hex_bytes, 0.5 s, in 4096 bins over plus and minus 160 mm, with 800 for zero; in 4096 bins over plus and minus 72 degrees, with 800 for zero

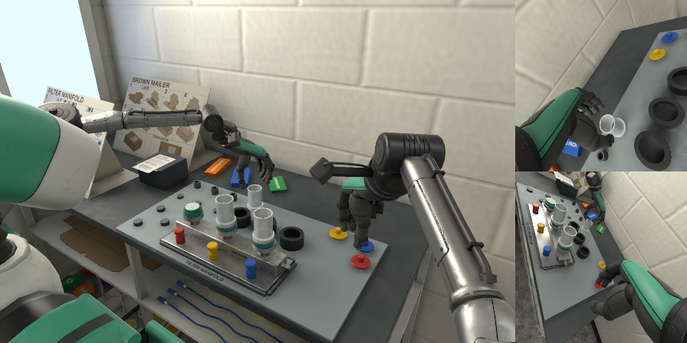R 155 378 506, 1 100 0, -9 0 100, 34, tips 15 22 124, 24 71 126, 6 72 125, -10 40 66, -22 39 60. L -18 473 870, 0 100 0, -90 0 -43, 54, tips 15 -12 125, 21 -81 126, 4 -81 126, -12 -81 122, -28 -83 110. Base. Camera 564, -1 45 89, 100 2 0

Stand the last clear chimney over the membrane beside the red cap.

800800800800800800A5F8008008008008008008008008008008008008008008007FF80A9417F87F48016FD800800800800800800800800800800800800800800800800800800
